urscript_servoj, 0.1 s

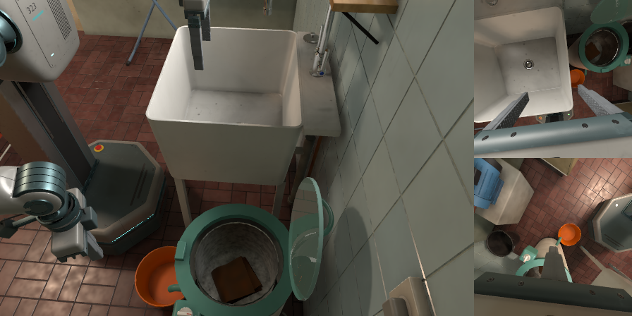R joints 16 102 -31 117 93 -71 -1, 392 -580 849, 1 -1 -100, -39 92 -1, 0. L joints 106 5 -85 83 -75 98 -100, 575 -76 1054, 0 0 -100, 0 -100 0, 128. Torso joints 620. Camera 727 -837 1539, -5 63 -78, 100 8 0
servoj([0.2841, 1.7843, -0.5498, 2.0432, 1.6240, -1.2408, -0.0199]) # right
rq_move(255) # right
servoj([1.8519, 0.0945, -1.4810, 1.4543, -1.3041, 1.7141, -1.7483]) # left
rq_move(0) # left
set_torso([0.620])

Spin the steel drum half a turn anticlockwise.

servoj([0.2329, 1.6093, -0.5325, 2.0178, 1.4461, -1.2709, -0.0755]) # right
